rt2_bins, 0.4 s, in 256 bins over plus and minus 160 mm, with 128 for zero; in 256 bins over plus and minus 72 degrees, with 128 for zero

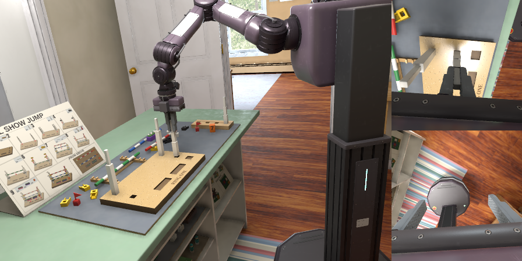R 420 -136 1099, 0 0 -100, 0 -100 0, 110. L 120 607 971, 0 0 -100, -55 -84 0, 9. Base. Camera -1061 644 1379, 93 -10 -34, -15 -98 -11

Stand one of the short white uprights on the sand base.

0 128 128 128 128 128 128 0 128 128 120 128 128 128 254 128 128 128
